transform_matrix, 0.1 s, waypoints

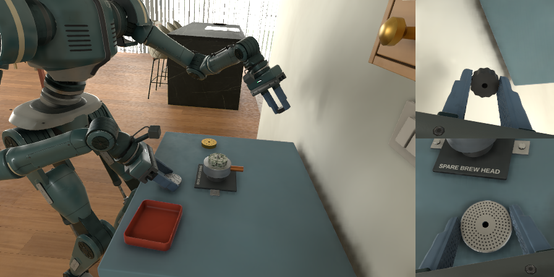R 424 -104 15, 53 47 -70, 67 -74 0, 59. L 636 212 157, 64 -1 -76, -71 38 -60, 31. Base. Camera 717 -585 431, -33 82 -46, 91 40 6
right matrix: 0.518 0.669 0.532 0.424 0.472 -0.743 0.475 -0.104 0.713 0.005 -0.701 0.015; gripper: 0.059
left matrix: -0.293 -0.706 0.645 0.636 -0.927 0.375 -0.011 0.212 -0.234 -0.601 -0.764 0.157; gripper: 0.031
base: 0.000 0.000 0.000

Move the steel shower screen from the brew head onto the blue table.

right matrix: 0.519 0.671 0.530 0.424 0.470 -0.742 0.478 -0.104 0.714 0.001 -0.700 0.015; gripper: 0.053
left matrix: -0.284 -0.710 0.645 0.636 -0.930 0.368 -0.005 0.212 -0.234 -0.601 -0.764 0.156; gripper: 0.026
